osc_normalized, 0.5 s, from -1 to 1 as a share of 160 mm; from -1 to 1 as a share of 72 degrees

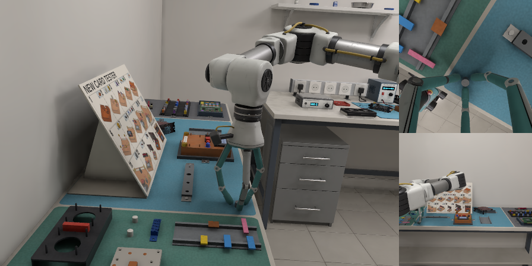R 503 -60 13, 0 0 -100, 23 -97 0, 24, tips 0 -18 199, 16 9 200, -16 9 200. Base. Camera 486 633 398, 16 -94 -31, -98 -19 6

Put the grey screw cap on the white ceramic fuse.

[0.000, 0.000, 0.000, 0.000, 0.000, 0.000, 0.86, 0.000, 0.028, 0.000, -0.036, -0.022, 0.000, 0.032, -0.019, 0.000, 0.000, 0.000, 0.000]
